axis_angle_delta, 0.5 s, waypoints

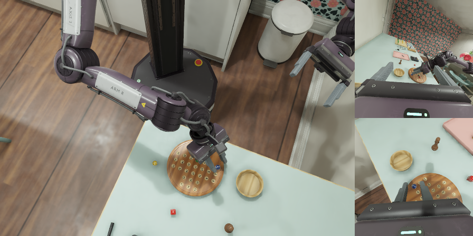R 621 -59 59, 54 21 -82, 36 -93 0, 32. L 546 204 252, 53 -84 -9, -79 -53 31, 110. Camera 744 -227 916, -33 11 -94, 33 94 0

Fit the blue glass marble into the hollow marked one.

right position: -4.5 -1.8 7.6; rotation: -0.02 -0.16 -0.99 0.5
left position: 0.0 0.0 0.0
